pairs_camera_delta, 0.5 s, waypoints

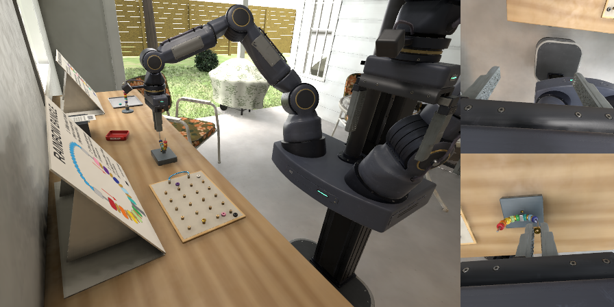R -254 -94 902, -5 88 47, -53 -42 74, 10. L 253 -27 420, -5 88 47, -53 -42 74, 110. Base. Camera 466, 5 -88 -47

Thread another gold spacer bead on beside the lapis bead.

R: position x=-1 y=+11 z=+6 rotation rx=+0.1 ry=-0.2 rz=-0.1 grip=-10 | L: position x=+0 y=+0 z=+0 | base forward=+0 left=+0 turn_left=+0.0
